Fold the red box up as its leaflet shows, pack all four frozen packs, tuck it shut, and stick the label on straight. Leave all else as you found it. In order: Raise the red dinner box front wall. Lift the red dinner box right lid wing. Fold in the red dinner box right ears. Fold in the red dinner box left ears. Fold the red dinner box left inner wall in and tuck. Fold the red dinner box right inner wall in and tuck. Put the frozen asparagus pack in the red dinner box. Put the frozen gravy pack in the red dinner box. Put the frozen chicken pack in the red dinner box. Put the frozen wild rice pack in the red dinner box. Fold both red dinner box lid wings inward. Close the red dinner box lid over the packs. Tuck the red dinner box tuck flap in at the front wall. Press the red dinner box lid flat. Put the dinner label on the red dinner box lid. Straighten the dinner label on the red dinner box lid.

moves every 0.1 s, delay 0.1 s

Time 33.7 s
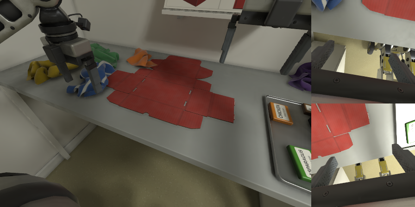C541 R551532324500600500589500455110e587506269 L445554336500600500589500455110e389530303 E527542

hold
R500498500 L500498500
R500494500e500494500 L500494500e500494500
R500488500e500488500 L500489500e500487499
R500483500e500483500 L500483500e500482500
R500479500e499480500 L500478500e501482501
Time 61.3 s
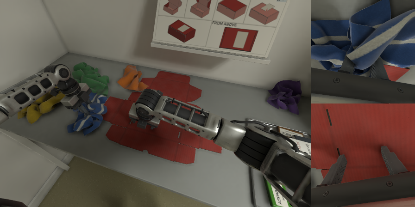C548 R484623334485595527594522476070e556573287 L422624351523597494529499596026e392561285 E509549

hold
L500504499499500500490
L500504499499500500490
L500504499498500500496
L500504499498500500493
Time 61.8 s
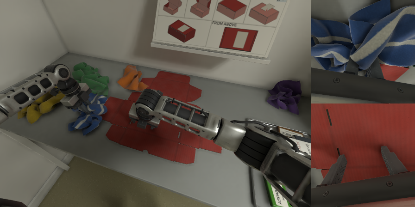C548 R484623334485595527594522476070e556573287 L422624351523597494529499596015e392561285 E509549

L500504499499500500493
L500504500499500500493
L500505500499500500493
L501505499499500500494
hold
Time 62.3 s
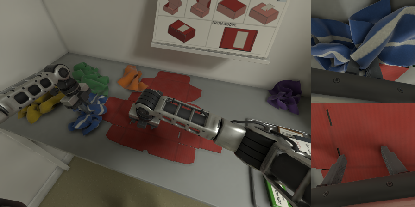C548 R484623335485595527594522476070e556573287 L422624351523597494529498596012e391561285 E509549

hold
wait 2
L492504502
L484503505
L480503506
L481503506499500501500
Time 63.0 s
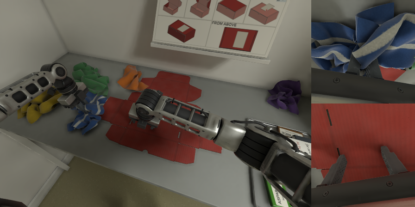C548 R484623335484595527594522476070e556573287 L418624352524597494529499596011e392561286 E509549

L487503504
hold
hold
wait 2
L497504501
L494504501
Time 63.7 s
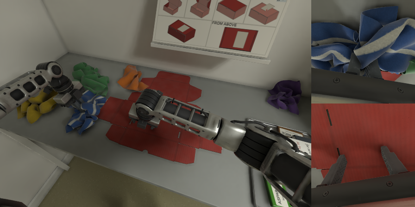C548 R484623335485595527594522476070e556573287 L414624353523597494530499596010e392560286 E509549

L493504502
L492504502
L493504502499500501500
L493505502
L493505502
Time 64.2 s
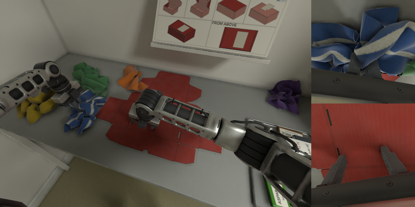C548 R484623335484595527594522476070e556573287 L412624354523597494530499595010e392560287 E509549

L492505502
L492505502
L492505502
L492505501
L492505501
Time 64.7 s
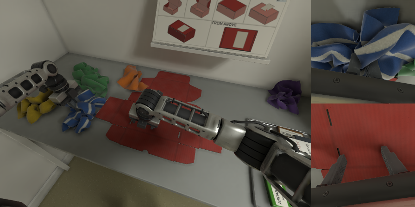C548 R484623335484595527594522476070e556573287 L408624355524597494530499595010e392560288 E509549

L492506502498499502500
L492506502
L492506501
L494506500499500501500
hold
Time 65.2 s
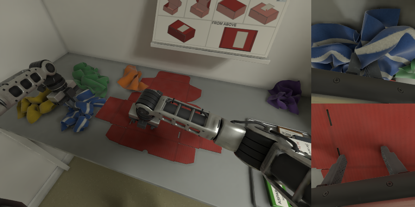C548 R484623335484595527594522476070e556573287 L406624356523597493530500595010e393559289 E509549

hold
L519488504503515503515e499494503
R501509501499500502496 L542471509508531504519e501491507
R502496501499500501500 L552466513510537504500e507493512
R504481501500500501485 L550472512510537503515e512496515
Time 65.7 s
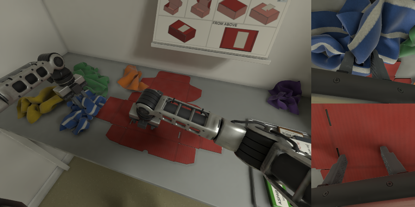C548 R484622334485596526595521475066e557572287 L421614359516599496563493578029e394557291 E509549

R513477503500501499500 L547478512510537503500e515497516
R525484503499501496487 L545483512510537503514e518497517
R539491505498501495500 L544489513510537503500
R549493507498501495487e533490500 L542493514510536502515
R557495508498501494500 L540496514511536502500
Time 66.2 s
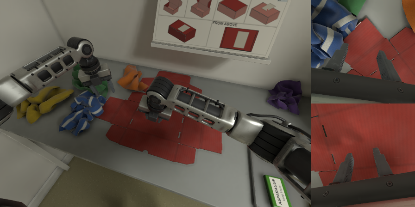C548 R501614336492597524595515474026e568568288 L446606366511599505598488516073e404556300 E509549

R562496508498501494486 L538499514510535503507
R565497508498502494500 L536504514508529502500
R566498508498502494488 L534511514506520501500
R562499507498501495500 L531526514503510501500
R558500506498501495500e531488488 L527539512
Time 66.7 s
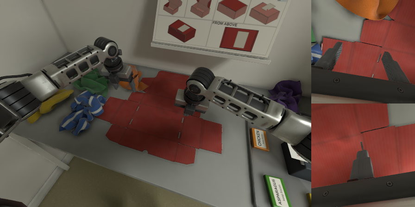C548 R536612341503598521596503471000e589563282 L465611374512598513595493469080e418557307 E509549

R554504506 L516538507
R550509505 L505530502
R548514504500500499500 L500522500
R544517504 L500517499
R527520502 L500510500
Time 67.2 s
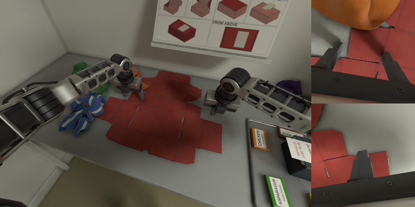C548 R563617344506598520596500470000e601560274 L470625376511598513595493469080e426562307 E509549

R509521501
R500520501
R499516501
R500509501
hold
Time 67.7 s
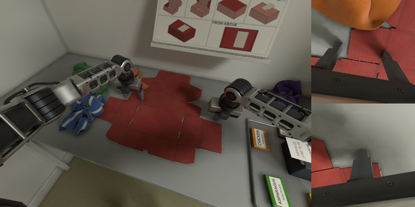C548 R566626344506598520595500470000e601563273 L470625376510599514595495470080e426562308 E509549

R499503501
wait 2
R502503500 L501506500
R505502500 L504505500
R508502500 L511504498
R510502499 L519504496
L525504494500501497500
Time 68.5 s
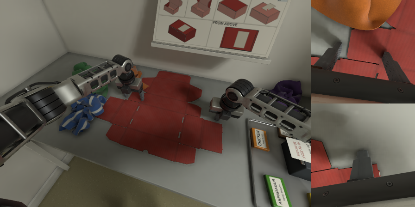C548 R568625344506598520596500470000e602563272 L472625375509599514595496470082e429562308 E509549

R504501500 L525504493e507501500
L524504492
L524504491
L521504489
R500501499 L519504486
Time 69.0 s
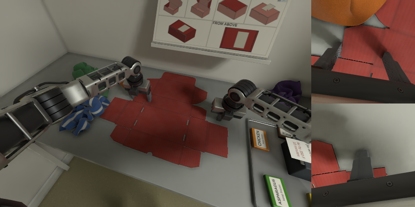C548 R569626343506598520595500470000e602563271 L481625373509598515595496470082e432563308 E509549

R497501491 L511505483
R494501482 L503505480
R493502479e508499491 L497505477
R493502480 L494505476
R493502481 L492505477
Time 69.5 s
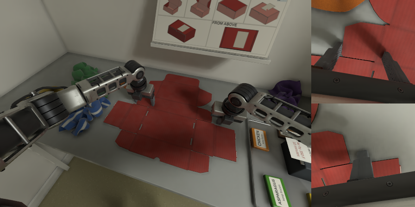C548 R567626337507598520595500470000e606562267 L483625365511598516595495468080e425565305 E509549

R493502481 L492505477
R493502481 L492505477
R494502481 L493505478
R494502480 L493505478
R494502481 L493505478
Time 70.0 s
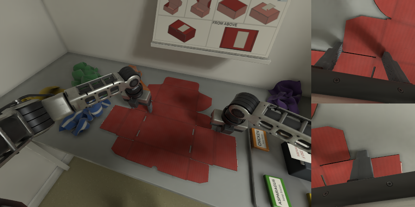C548 R563626326507598521595500470000e609563262 L480625354512598516595494468080e417567300 E509549

R496502489 L494505484
R498502495
hold
hold
R493489502497500501518 L486484493496497500505
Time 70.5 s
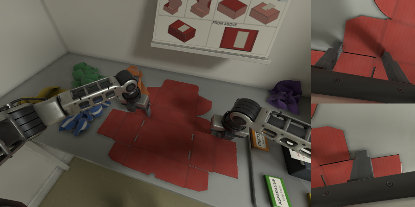C548 R562626323506598521595500470000e609563261 L479625351512598516595494468080e415568299 E509549

R483477505496500501540 L474465486495494500511e473484497
R464476510496501502540 L469461474496492500500
R448485511494501502534e466505537 L468472457496491501505
R442493512494500502500e458505539 L472480443496491503500
R443497511494500502516 L478485436496491504504
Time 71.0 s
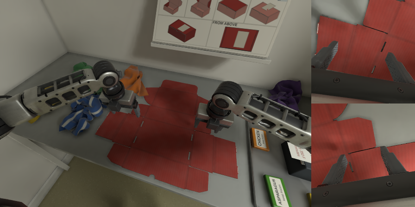C548 R541617327503599511595500469068e596564276 L464609333508599510598494482096e398561291 E509549

R447502509494500502500 L486490438496490505500
R449505509495500502516 L495494446496489504500
R449510508495500502500 L514499453496488502500
R453513507496500502500 L534502456496487500500
R471515504498500501500 L554505456496486499500e548525524
